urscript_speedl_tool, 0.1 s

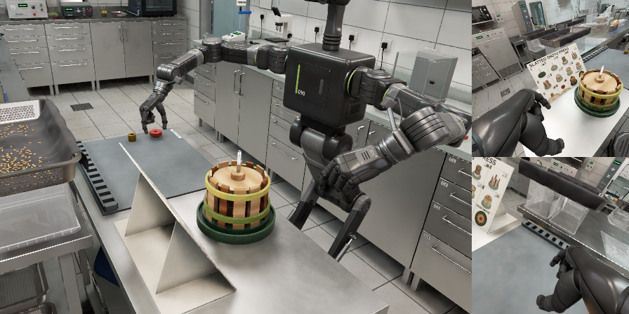R -283 591 1398, 17 96 -21, -77 0 -64, 42, tips 15 8 124, 15 86 126, 6 43 74, -10 40 66, -21 39 60. L 258 448 779, -10 91 41, 97 0 23, 43, tips 15 -7 124, 15 -87 125, 6 -44 74, -10 -40 66, -22 -39 60. Base. Camera 741, 2 45 89, 100 -5 0

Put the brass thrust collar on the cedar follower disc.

speedl(in_tool([-0.274, 0.002, -0.012, -0.11, -0.08, 0.26]), a=5) # right
rq_move(144) # right
set_thumb([0.000, 0.000, 0.000]) # right
set_index([0.000, 0.000, 0.000]) # right
set_middle([0.000, 0.000, 0.000]) # right
set_ring([0.000, 0.000, 0.000]) # right
set_little([0.000, 0.000, 0.000]) # right
speedl(in_tool([0.000, 0.000, 0.000, 0.00, 0.00, 0.00]), a=5) # left
rq_move(141) # left
set_thumb([0.000, 0.000, 0.000]) # left
set_index([0.000, 0.000, 0.000]) # left
set_middle([0.000, 0.000, 0.000]) # left
set_ring([0.000, 0.000, 0.000]) # left
set_little([0.000, 0.000, 0.000]) # left
set_base([0.000, 0.000, 0.00])
